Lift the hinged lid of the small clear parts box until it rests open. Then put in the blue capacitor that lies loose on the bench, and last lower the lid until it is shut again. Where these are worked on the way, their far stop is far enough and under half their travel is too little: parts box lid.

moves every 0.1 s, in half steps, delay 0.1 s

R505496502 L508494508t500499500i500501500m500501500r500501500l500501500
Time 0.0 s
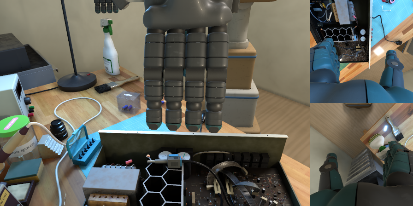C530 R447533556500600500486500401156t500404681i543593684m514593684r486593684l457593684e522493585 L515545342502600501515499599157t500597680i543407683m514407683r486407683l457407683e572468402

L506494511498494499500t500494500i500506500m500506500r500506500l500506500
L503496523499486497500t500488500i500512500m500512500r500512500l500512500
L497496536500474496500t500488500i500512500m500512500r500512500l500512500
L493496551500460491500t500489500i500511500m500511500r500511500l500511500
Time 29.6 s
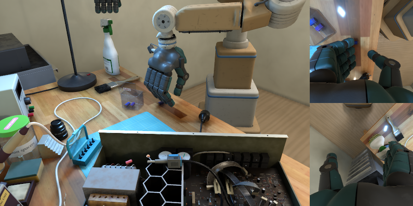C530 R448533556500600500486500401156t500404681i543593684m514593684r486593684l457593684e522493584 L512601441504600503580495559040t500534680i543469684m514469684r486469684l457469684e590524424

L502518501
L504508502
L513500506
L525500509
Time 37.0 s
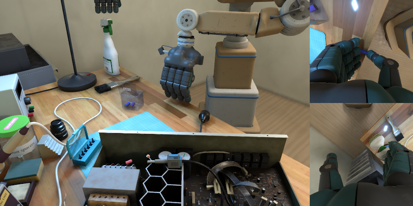C530 R448533556500600500486500401156t500404681i543593684m514593684r486593684l457593684e522493584 L521602449490598486557518580017t500529680i543487684m514487684r486487684l457487684e608533437

L469472497508452501500
L470484500511444500500
L469488501510442502500
L470488500507444503500
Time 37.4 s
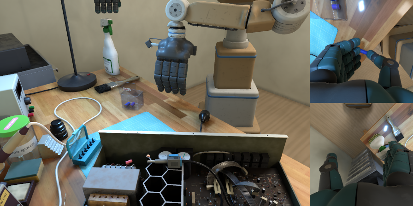C530 R447533556500600500486500401156t500404681i543593684m514593684r486593684l457593684e522493584 L514595447494599489529513595017t500529680i543487684m514487684r486487684l457487684e598529430

L471488500507444503500
L471486502508444506500
L470486500508444508500
L470488500506444507500
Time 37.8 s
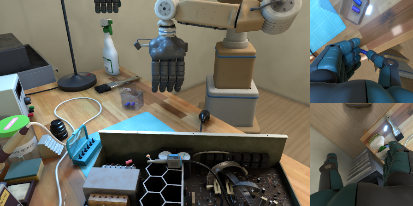C530 R447533556500600500486500401156t500404681i543593684m514593684r486593684l457593684e522493584 L507593447495600492485507599017t500529680i543487684m514487684r486487684l457487684e590529428

L471488502506444507500
L471488502505444509500
L469488501504444511500
L471488502502444510500
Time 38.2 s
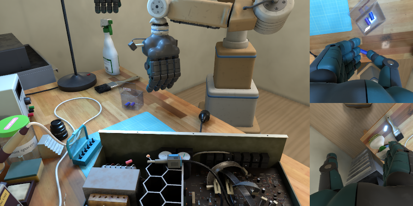C530 R447533556500600500486500401156t500404681i543593684m514593684r486593684l457593684e522493584 L500591447492600494444501583017t500529680i543487684m514487684r486487684l457487684e584528428

L473488501502444510500
L471486502500444509500
L471488502500444509500
L469488501498444510500
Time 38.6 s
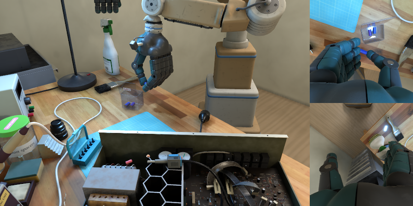C530 R448533556500600500486500401156t500404681i543593684m514593684r486593684l457593684e522493584 L493589447489599491414495551017t500529680i543487684m514487684r486487684l457487684e580530431

L471488502498442510500
L471486502496442509500
L471488502496444509500
L472488503497452507500
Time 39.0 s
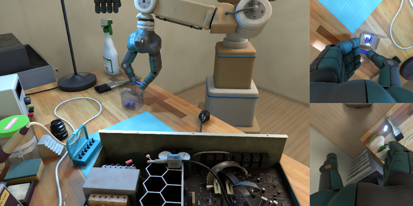C530 R447533556500600500486500401156t500404681i543593684m514593684r486593684l457593684e522493584 L485587447487598484401489509017t500529680i543487684m514487684r486487684l457487684e573534437

L479490502496460505500
L486492502496470505500
L490492502496480505500
L497494501497490501500
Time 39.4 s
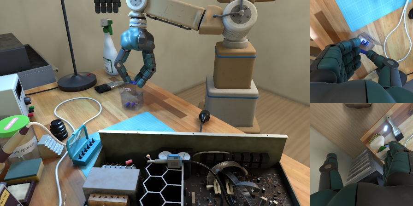C530 R447533556500600500486500401156t500404681i543593684m514593684r486593684l457593684e522493584 L480586447489597477404484478017t500529680i543487684m514487684r486487684l457487684e566536442

hold
hold
hold
hold
L503506497502500501500t500488497i500506498m500506498r500506498l500506498
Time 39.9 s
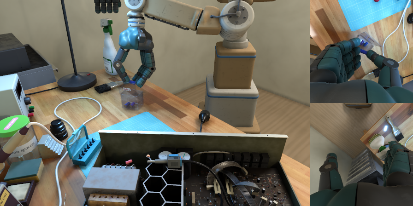C530 R448533556500600500486500401156t500404681i543593684m514593684r486593684l457593684e522493584 L479585447490596476405483474017t500529680i543487684m514487684r486487684l457487684e565537444

L506516492502498501500t500480493i500510496m500510496r500510496l500510496
L507516490t500474490i500512495m500512495r500512495l500512495
L505510493t500480493i500509496m500509496r500509496l500509496
L503504497t500494498i500502499m500503499r500502499l500502499
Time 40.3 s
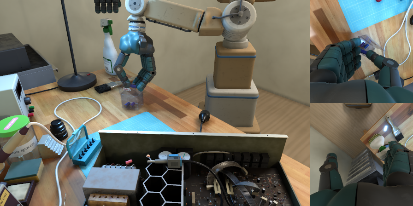C530 R448533556500600500486500401156t500404681i543593684m514593684r486593684l457593684e522493584 L480589445490597477405483473015t500528680i543488684m514488684r486488684l457488684e567537443

Lt500501500i500499500m500499500r500499500l500499500
Lt500502500i500498500m500498500r500498500l500498500
Lt500502500i500497500m500497500r500498500l500498500
Lt500503500i500497500m500497500r500497500l500497500
